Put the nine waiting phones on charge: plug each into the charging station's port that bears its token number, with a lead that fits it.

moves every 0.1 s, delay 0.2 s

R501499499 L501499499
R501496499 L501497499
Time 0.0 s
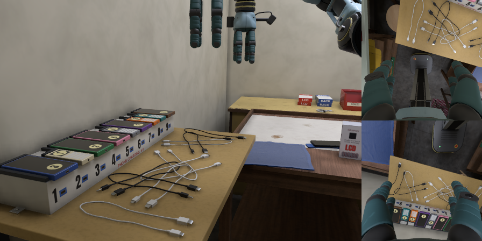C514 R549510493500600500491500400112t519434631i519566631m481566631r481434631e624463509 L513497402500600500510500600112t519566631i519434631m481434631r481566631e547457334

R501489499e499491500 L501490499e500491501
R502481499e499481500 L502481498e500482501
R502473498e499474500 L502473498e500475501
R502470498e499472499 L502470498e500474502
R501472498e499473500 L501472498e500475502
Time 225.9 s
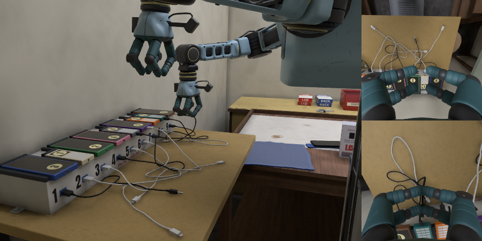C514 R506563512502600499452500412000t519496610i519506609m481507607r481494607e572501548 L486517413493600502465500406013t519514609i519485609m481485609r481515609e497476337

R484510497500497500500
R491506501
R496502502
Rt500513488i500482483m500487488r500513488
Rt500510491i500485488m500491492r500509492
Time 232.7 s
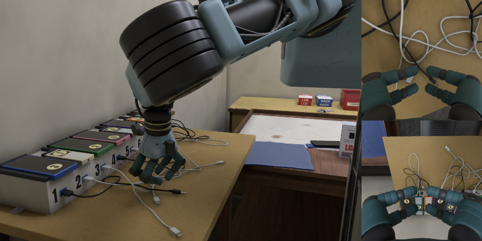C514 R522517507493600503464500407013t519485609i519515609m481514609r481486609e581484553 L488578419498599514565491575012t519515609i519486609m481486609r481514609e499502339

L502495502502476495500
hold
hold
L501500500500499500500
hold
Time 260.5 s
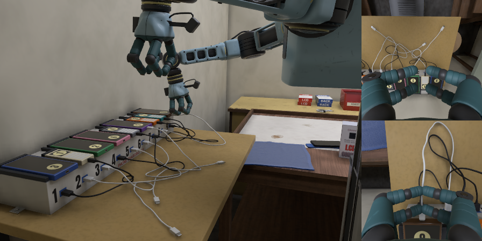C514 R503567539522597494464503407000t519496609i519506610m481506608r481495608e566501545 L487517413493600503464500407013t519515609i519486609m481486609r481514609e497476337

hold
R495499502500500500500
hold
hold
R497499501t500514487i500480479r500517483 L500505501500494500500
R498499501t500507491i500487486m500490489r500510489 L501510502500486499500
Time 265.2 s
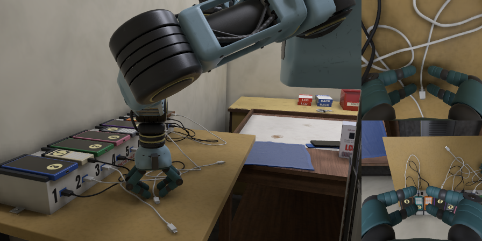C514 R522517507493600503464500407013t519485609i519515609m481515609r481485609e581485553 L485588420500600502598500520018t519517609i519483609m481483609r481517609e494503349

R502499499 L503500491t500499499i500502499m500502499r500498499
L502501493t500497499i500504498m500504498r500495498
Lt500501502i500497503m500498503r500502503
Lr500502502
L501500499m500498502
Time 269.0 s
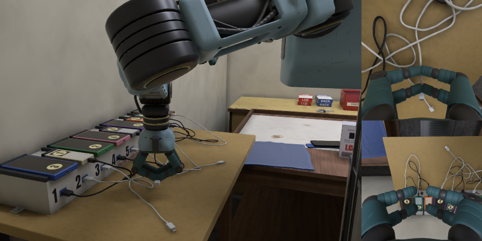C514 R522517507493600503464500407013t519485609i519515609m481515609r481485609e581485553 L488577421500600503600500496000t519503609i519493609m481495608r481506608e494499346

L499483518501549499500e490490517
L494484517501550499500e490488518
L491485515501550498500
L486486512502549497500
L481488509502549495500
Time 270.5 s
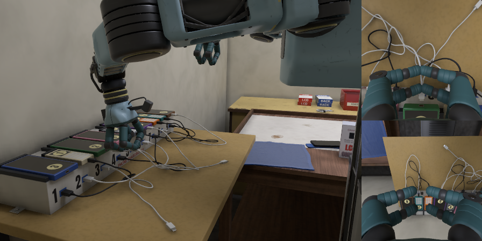C514 R522517507493600503464500407013t519485609i519515609m481515609r481485609e581485553 L468566435520598493465500406000t519503609i519493609m481495608r481506608e486493369

hold
hold
hold
L500500499501500502500
L498500500502499503500
L497500500502499504500
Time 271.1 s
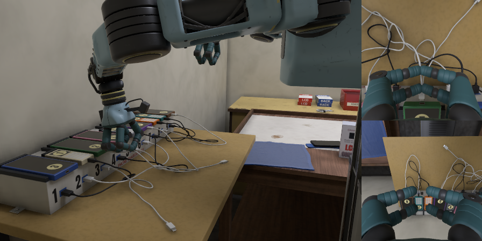C514 R523517507493600503464500407013t519485609i519515609m481515609r481485609e581485553 L467567435519598492464500407000t519503609i519493609m481495608r481506608e486493371

L496500501
L497500500
L497500501
hold
hold
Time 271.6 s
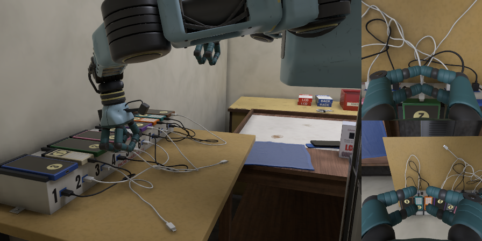C514 R523517507493600503464500407013t519485609i519515609m481515609r481485609e581485553 L465567436515599494465500406000t519503609i519493609m481495608r481506608e486493370

hold
hold
L498499500
L497499501500500499500
L495498501500500497500
L493498502500500496500
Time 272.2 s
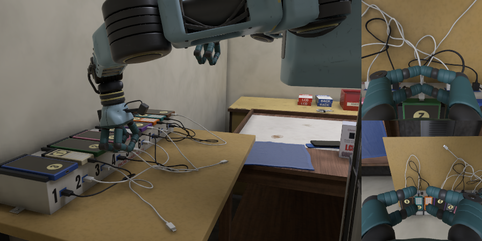C514 R523517507493600503464500407013t519485609i519515609m481515609r481485609e581485553 L465567436515599494465500406000t519503609i519493609m481495608r481506608e486493371

L492498502500500496500
L492499502500500497500
hold
L496499501
hold
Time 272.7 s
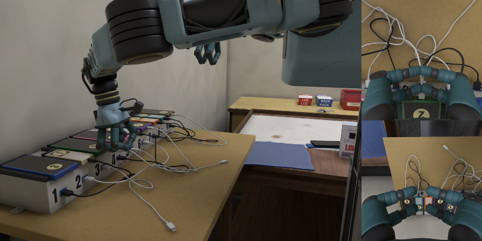C514 R523517507493600503464500407013t519485609i519515609m481515609r481485609e581485553 L463567436521598494465502406000t519503609i519493609m481495608r481506608e486494374

hold
L497499501m500517482
L498499500t500494491i500513487m500510488r500489488
L500499499t500508498i500497497m500495497r500504497
L501499499t500517499i500485500m500484500r500516500
L502499499t500515501i500483502m500481502r500518502
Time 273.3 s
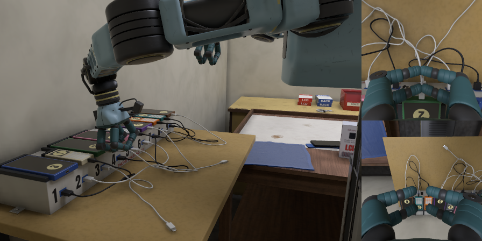C514 R523517507493600503464500407013t519485609i519515609m481515609r481485609e581485553 L463567436521598494465502406000t519504608i519494608m481495608r481506608e486494374

Lt500513502r500519503
L504498498t500507501m500493501r500508501
L504496498501500501500r500502500
L504492498501500504500
L505488497502498507500
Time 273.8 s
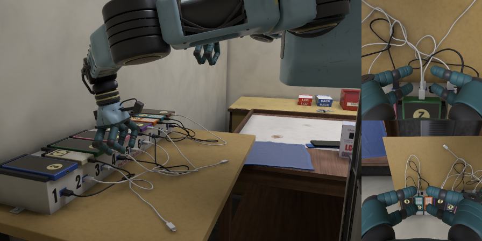C514 R522517507493600503464500407013t519485609i519515609m481515609r481485609e581485553 L464567436521598494465502406029t519522609i519478609m481477609r481525609e486494373

L509486493502491508500
L513487489502483507500t500495500i500505500m500505500r500495500
L517491483501471505500e505492469
L520495480501462503500t500495500i500505500m500505500r500495500e507494468
L522498477500455502500t500495500i500505500m500505500r500495500
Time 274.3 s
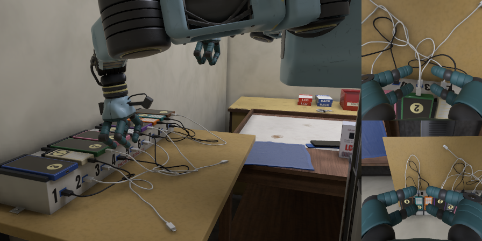C514 R522517507493600502464500407013t519485609i519515609m481515609r481485609e581485553 L467562434511599498477501403026t519521609i519479609m481479609r481522609e486491365

L521499476500452501500t500498500i500502500m500502500r500497500
L520500475499451501500t500497498i500505497m500505497r500495497
L519500475499451500500t500499500i500502500m500502500r500497500
L519500475499452500500t500497499i500504498m500504498r500496498
L518500474499452500500t500495497i500507496m500507496r500493496e515497472
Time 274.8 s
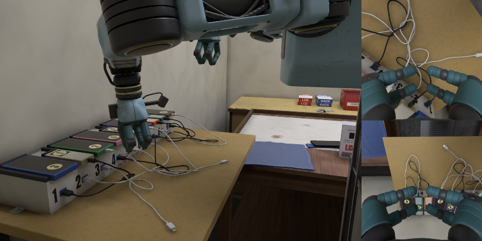C514 R522517507493600502464500407013t519485609i519515609m481515609r481485609e581485553 L476562423506600505549502413014t519515608i519485608m481485608r481515608e491490348

L517499473499452500500t500500501i500499501m500500501r500500501e516496473
L516499472498451500500i500498502r500502502e516495475
L516499471498451500500
L515500470498451500500
L516500469498452499500
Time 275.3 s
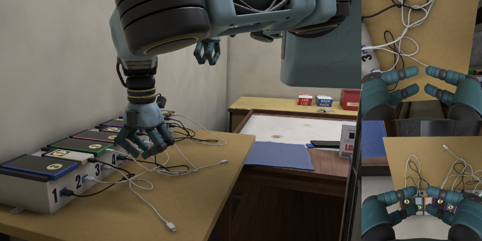C514 R522517507493600502464500407013t519485609i519515609m481515609r481485609e581485553 L482561413501600506592501461011t519514609i519487608m481487608r481513608e497489338

L515500468498452499500
L515504468498455499500
L514509470499460499500
L513520473499471499500
L512530477499482499500
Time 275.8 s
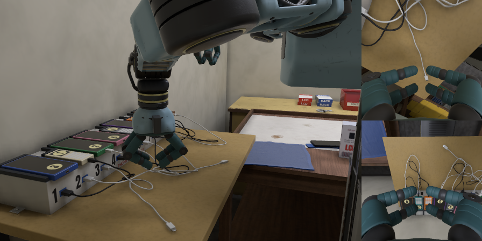C514 R522517507493600502464500407013t519485609i519515609m481515609r481485609e581485553 L488562399498600503595501531013t519515609i519486609m481486609r481514609e506488326

L510533482
L507528487500497500500
L505518493
L503509497
hold
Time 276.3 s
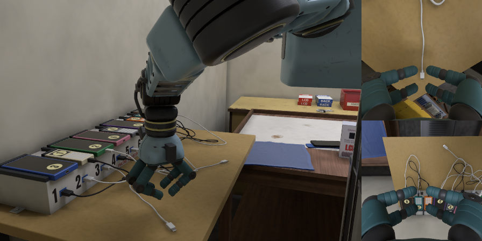C514 R522517507493600503464500407013t519485609i519515609m481515609r481485609e581485553 L491574390499600502586500550013t519515609i519486609m481486609r481514609e512489321

hold
R501500500
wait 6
L501505501
L501511501
L501520502
L500525502500499500500
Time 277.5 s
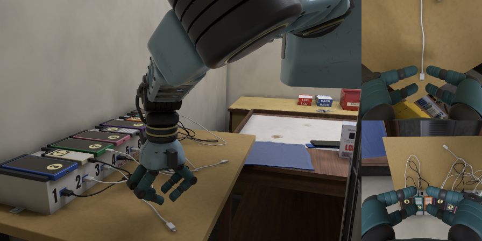C514 R522517507493600503464500407013t519485609i519515609m481515609r481485609e581485553 L492576390498600503586500550013t519515609i519486609m481486609r481514609e513490321

L501525502
L501522502e491506508
L501515501500500501500
L501509500
hold
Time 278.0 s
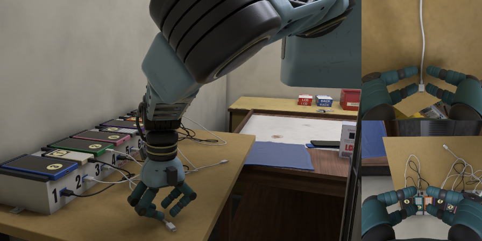C514 R522517507493600503464500407013t519485609i519515609m481515609r481485609e581485553 L492585391499600502586500551013t519515609i519486609m481486609r481514609e509494325

hold
L501500500
Lt500495500i500505500m500505500r500495500
hold
L501500500t500495500i500505500
